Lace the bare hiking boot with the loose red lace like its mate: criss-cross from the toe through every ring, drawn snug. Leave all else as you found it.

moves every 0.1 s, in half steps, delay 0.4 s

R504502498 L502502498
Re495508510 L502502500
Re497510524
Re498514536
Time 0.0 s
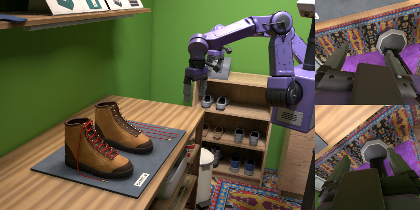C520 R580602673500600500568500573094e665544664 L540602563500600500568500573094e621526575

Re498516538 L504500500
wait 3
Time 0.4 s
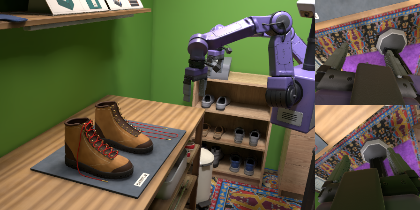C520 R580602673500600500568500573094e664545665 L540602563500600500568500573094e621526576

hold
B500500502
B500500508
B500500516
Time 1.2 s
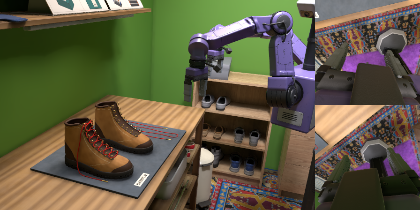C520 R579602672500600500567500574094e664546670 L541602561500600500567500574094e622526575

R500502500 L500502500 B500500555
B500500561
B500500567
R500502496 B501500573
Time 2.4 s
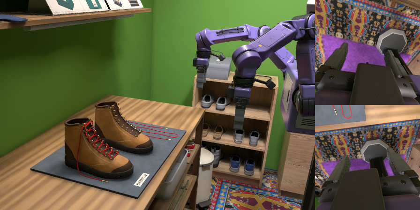C520 R554602611500600500523500597094e630547652 L574602495500600500523500597094e636526548

L502502500 B500500589
B499500587
B499500584
B499500581
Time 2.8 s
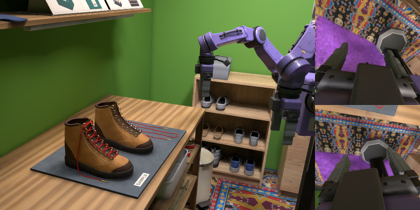C520 R553602578500600500498500600094e617547636 L602602471500600500498500600094e648526537

B500500576
B500500571
L498502502 B500500565
B500501559
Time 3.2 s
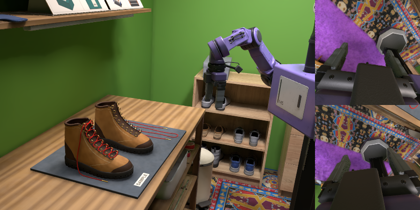C520 R560602547500600500475500597094e609546619 L633602454500600500475500597094e663526530

R500502502 B500501552
L496502500 B500501545
R496504502 L494502500 B500501538
B500501531
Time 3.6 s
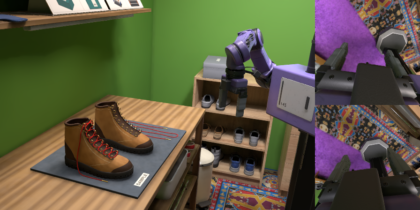C520 R572602524500600500456500590094e605546603 L661602447500600500456500590094e676526528

R498502504 B500501522
L500500502 B500501514
B501501506
B507501501
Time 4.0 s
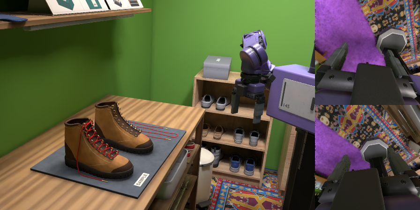C520 R581602510500600500446500584094e604547592 L679602446500600500446500584094e684526526

L496502500 B517501499
B529500497
B540500495
B551500494
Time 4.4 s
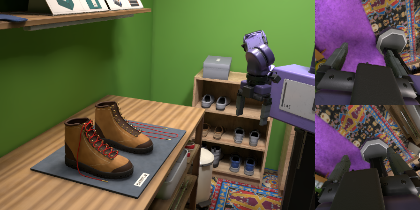C520 R584602507500600500443500582094e604547589 L684602446500600500443500582094e687526526

R494506500 B559500496
B565500496
B569499496
B572499496
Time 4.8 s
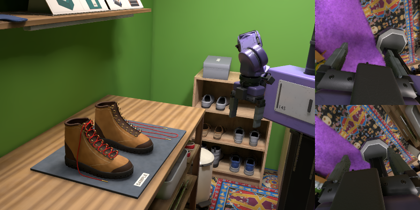C520 R574601500500600500442500582094e596547583 L674601438500600500442500582094e679526521

B572499497
B570499499
B565499499
B559499500
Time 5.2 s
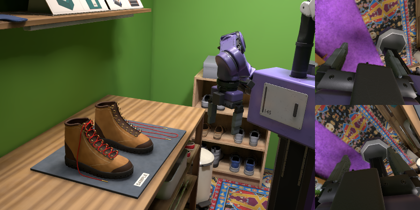C520 R552602485500600500443500582094e575547568 L652602423500600500443500582094e659526506

B551500501
B542500501
B530500501
B519500500
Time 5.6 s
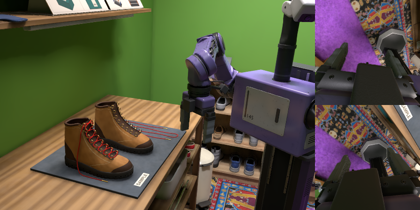C520 R528602469500600500443500582094e552547553 L628602407500600500443500582094e635526490

B507500499
B501500494
B499500485
B500500474
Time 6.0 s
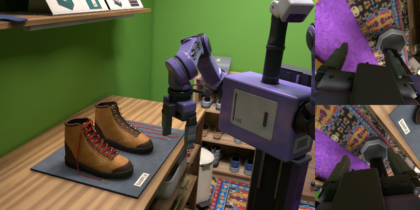C520 R516602460500600500443500582094e538547542 L615602398500600500443500582094e621526480

R496504502 L494504500 B500500462
B500500452
R498502504 B500500442
R500500504 L500500504 B500500435
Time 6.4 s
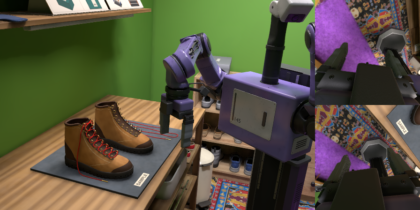C520 R514601463500600500445500584094e536547543 L612601398500600500445500584094e618526479

B500500428
L498502502 B500500422
R498504502 B500500417
B500500414
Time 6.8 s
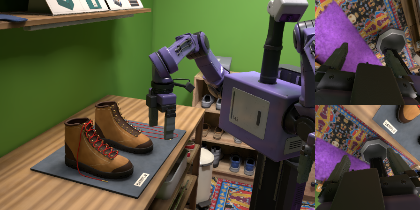C520 R501602481500600500460500591094e537547557 L587602401500600500460500591094e607526479

B500500413
B500500413
L500502500 B500500414
B501500416
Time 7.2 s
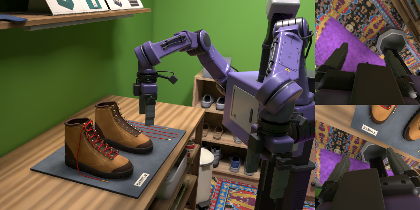C520 R491602505500600500478500598094e540547570 L559602409500600500478500598094e596526482

B501500420
B500500426
L502502500 B500500433
B500500442
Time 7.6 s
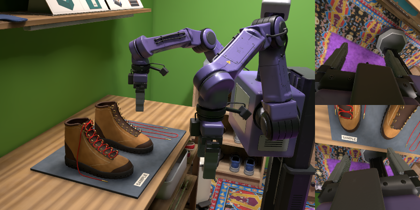C520 R485602536500600500502500600094e548547588 L529602427500600500502500600094e582526489

R502500498 B500500450
R500502498 L500502498 B500500460
B500500470
L502502496 B500500481
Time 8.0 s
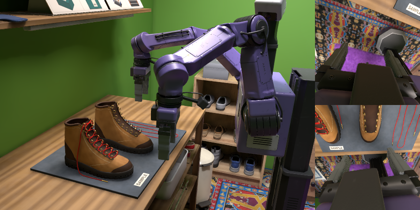C520 R486602563500600500522500597094e559547601 L507602448500600500522500597094e570526498

R500502496
hold
hold
hold
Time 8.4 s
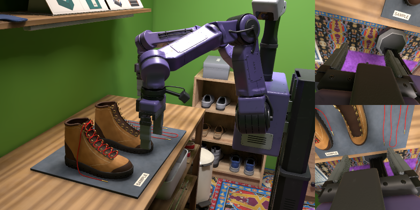C520 R489602577500600500532500595094e566547608 L497602460500600500532500595094e565526503

hold
hold
L500502502
L498508506500500498500
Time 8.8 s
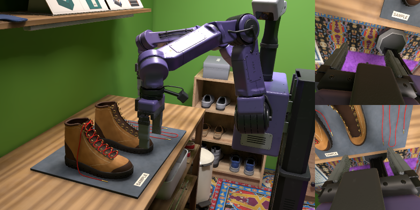C520 R489602577500600500533500594094e567547608 L497602460500600500533500594094e565526504

L495516518502502492500e495500488
L490526534505502486500e487498473
L485534551505504482500e482498459
L480540567507506478500e477500451
L477542583507508476500e471504440
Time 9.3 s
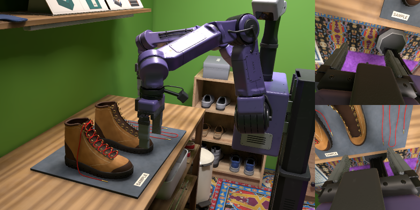C520 R489602577500600500533500594094e567547608 L497602460500600500533500594094e565526504

L476538599507510476500e468508430
L476530611505510478500e466512422
L473516621505510484500e465516416
L473498627506508492500e465522412
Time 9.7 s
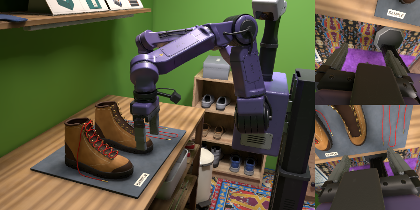C520 R489602577500600500533500594094e567547608 L495607467509600502535494594094e562526499

L471474629508506500500e467528408
L471452625510502509500e469536406
L470428614513498515500e471542406
L469406598517492521500e475546408
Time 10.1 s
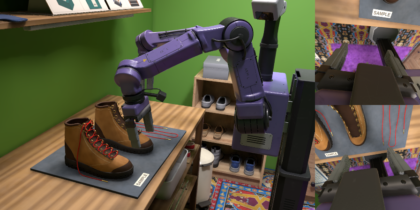C520 R489602577500600500533500594094e567547608 L490612485523597505539487591094e555528487

L470388578521484525500e479548413
L473378557522478529500e485550417
L476372535526472530500e488550423
L479374515529470526500e492548431
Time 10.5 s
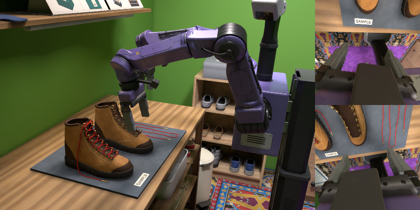C520 R489602577500600500533500594094e567547608 L485605506521597508541484590094e550533472

L482382499529470522500e495544444
L487398487527472518500e497538454
L491418483523476515500e500532464
L495440484517480511500e501524474
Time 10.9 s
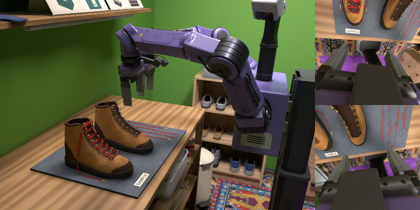C520 R489602577500600500533500594094e567547608 L480586517504598521535479591094e547541458

L497464488512488507500e501514486
Le500506494
L498496498
hold
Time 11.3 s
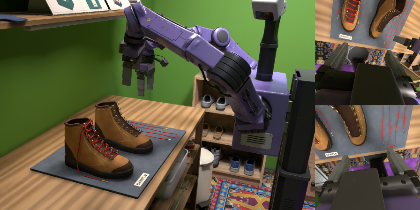C520 R489602577500600500533500594094e567547608 L478567516488593535522468592094e546548449

hold
hold
hold
hold
